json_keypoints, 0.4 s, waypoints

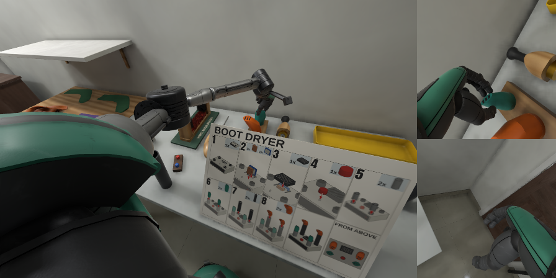R 438 -396 234, -1 1 -100, 82 -57 -1, 68, tips 15 5 124, 23 88 126, 6 88 125, -10 40 66, -21 39 60. L 699 370 98, -1 28 -96, -100 -4 0, 25, tips 15 -26 124, 24 -65 126, 7 -67 125, -10 -40 66, -21 -39 60. Base. Head 46 38. Camera 117 62 534, 46 57 -68, 71 -69 -10
{"right": {"points": [438.5, -397.2, 354.1, 401.5, -371.1, 234.5, 473.9, -421.9, 233.7], "thumb": [14.6, 4.7, 124.3], "index": [23.2, 88.4, 125.8], "middle": [6.4, 87.9, 125.2], "ring": [-10.0, 40.2, 66.2], "little": [-21.0, 39.1, 60.0]}, "left": {"points": [699.9, 336.5, 212.7, 676.6, 369.5, 97.4, 721.5, 371.1, 97.6], "thumb": [14.8, -26.1, 124.4], "index": [23.6, -65.3, 125.7], "middle": [6.5, -66.8, 125.4], "ring": [-10.2, -40.0, 66.1], "little": [-21.1, -39.1, 59.5]}, "base": [0.0, 0.0, 0.000], "head": [0.803, 0.665]}

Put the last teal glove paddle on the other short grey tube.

{"right": {"points": [438.1, -397.3, 354.4, 401.1, -371.2, 234.8, 473.5, -422.0, 234.0], "thumb": [14.6, 5.0, 124.3], "index": [23.2, 88.6, 125.8], "ring": [-10.1, 40.2, 66.3], "little": [-20.7, 39.1, 60.1]}, "left": {"points": [699.8, 336.4, 206.4, 682.2, 369.6, 91.2, 716.3, 370.8, 91.4], "thumb": [14.9, -29.7, 124.4], "index": [23.7, -60.7, 125.4], "middle": [6.5, -58.6, 125.4], "ring": [-10.4, -40.2, 65.5], "little": [-20.7, -39.1, 59.5]}, "base": [0.0, 0.1, 0.000], "head": [0.802, 0.664]}
